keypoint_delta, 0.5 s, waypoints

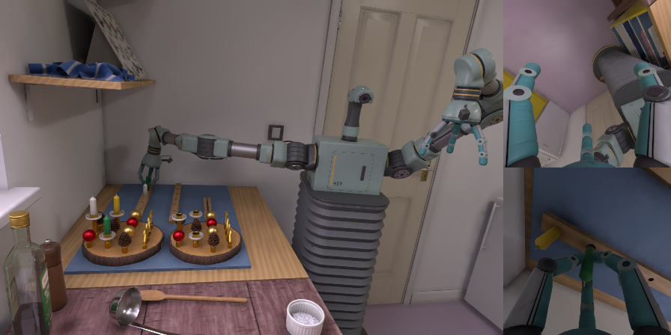R -460 497 1400, -22 97 6, 12 9 -99, 12, tips 0 -13 146, 14 8 146, -11 7 146. L 585 150 859, 0 100 0, -100 0 1, 142, tips 0 82 147, 71 -41 147, -71 -41 147. Base. Camera 568, 2 27 96, 100 -8 0

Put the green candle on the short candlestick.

R545424429503502488500499511t500514492i480487487m518489488 L500500500501500499501501499
